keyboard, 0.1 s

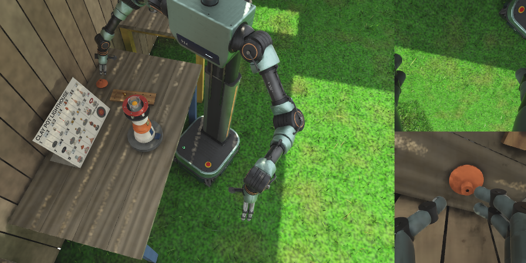R -603 1325 1218, -26 96 -5, 18 0 -98, 34, tips 0 -26 146, 12 25 147, -12 25 147. L 203 1106 317, -1 100 0, 6 0 100, 126, tips 0 79 143, 12 -78 144, -12 -78 144. Base. Camera 1444, 0 87 50, 100 0 0

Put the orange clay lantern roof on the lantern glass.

R> x1 B 10 -2 -0.2
